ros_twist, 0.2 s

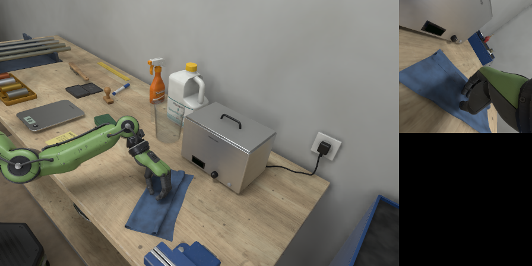R 480 -659 16, -25 -20 -95, 39 -92 9, 16, tips 14 33 124, 21 64 126, 4 64 126, -12 64 122. Camera 70 -1100 663, 66 49 -56, 65 -75 11

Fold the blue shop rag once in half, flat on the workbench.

twist: {linear: {x: 0.002, y: -0.012, z: -0.002}, angular: {x: 0.05, y: 0.04, z: 0.00}}
gripper: {position: 0.063}
thumb: {thumb_x: 0.003, thumb_y: -0.102, thumb_z: -0.007}
index: {index_x: 0.000, index_y: 0.065, index_z: -0.002}
middle: {middle_x: 0.000, middle_y: 0.066, middle_z: 0.000}
ring: {ring_x: 0.000, ring_y: 0.049, ring_z: 0.000}
